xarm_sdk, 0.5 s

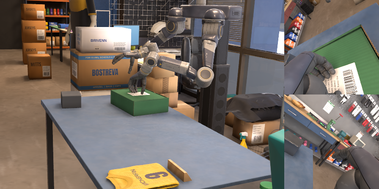R 468 -200 1002, 49 -14 -86, 83 -21 51, 96, tips 15 -12 123, 21 106 124, 4 106 125, -12 107 121, -28 104 102. L 456 49 898, 0 0 -100, -33 94 0, 36, tips 15 -22 124, 21 -73 125, 4 -72 125, -13 -73 122, -27 -75 109. Base. Camera 1347 1957 1385, -42 -88 -23, -91 42 3
right.set_servo_cartesian([467.7, -199.9, 1001.8, 149.1, 0.9, 75.6])
right.set_gripper_position(850)
right.move_thumb(14.7, -12.0, 122.8)
right.move_index(21.0, 105.8, 124.1)
right.move_middle(4.0, 105.8, 125.0)
right.move_ring(-12.4, 106.5, 121.5)
right.move_little(-28.0, 104.4, 102.2)
left.set_servo_cartesian([456.4, 49.0, 898.1, -179.9, 0.0, -160.9])
left.set_gripper_position(317)
left.move_thumb(15.0, -21.9, 123.9)
left.move_index(21.0, -73.2, 124.7)
left.move_middle(3.7, -72.1, 124.7)
left.move_ring(-12.6, -73.1, 122.0)
left.move_little(-27.5, -75.1, 108.9)
base.move(0.0, 0.0, 0.0)

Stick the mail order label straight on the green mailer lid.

right.set_servo_cartesian([468.2, -199.9, 1001.5, 149.1, 0.9, 75.6])
right.move_thumb(14.8, -11.8, 122.8)
right.move_index(21.0, 105.9, 123.9)
right.move_middle(4.0, 105.3, 125.2)
right.move_ring(-12.3, 106.7, 121.3)
right.move_little(-27.6, 104.5, 101.9)
left.set_servo_cartesian([470.7, 50.0, 893.4, -180.5, 0.0, -160.8])
left.set_gripper_position(343)
left.move_thumb(15.2, -20.8, 124.9)
left.move_index(21.1, -72.3, 125.7)
left.move_middle(3.7, -76.8, 127.5)
left.move_ring(-12.7, -73.0, 122.1)
left.move_little(-27.6, -75.3, 108.9)
base.move(-0.1, 0.0, 0.0)
